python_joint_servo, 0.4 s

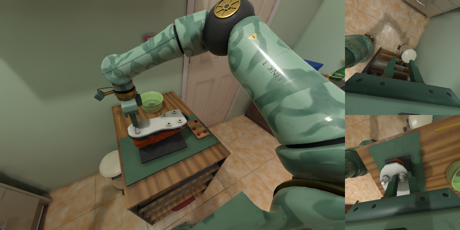R joints 127 7 -128 81 149 -77 171, 523 -44 208, 0 0 -100, 100 -6 0, 26. L joints 95 71 -71 104 130 -126 -4, 475 413 262, 13 5 -99, 97 18 14, 34. Torso joints 310. Base. Head -26 43. Camera 152 -37 551, 66 -33 -68, -44 -90 0
right.servo_j([2.212, 0.117, -2.236, 1.417, 2.596, -1.339, 2.985])
right.gripper.move(0.026)
left.servo_j([1.651, 1.240, -1.238, 1.811, 2.271, -2.193, -0.067])
left.gripper.move(0.034)
torso.move(0.310)
base.move(0.000, 0.000, 0.000)
head.move(-0.458, 0.744)

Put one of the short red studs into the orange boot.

right.servo_j([2.228, 0.344, -2.112, 1.581, 2.504, -1.484, 2.521])
right.gripper.move(0.036)
left.servo_j([1.652, 1.239, -1.238, 1.810, 2.271, -2.194, -0.065])
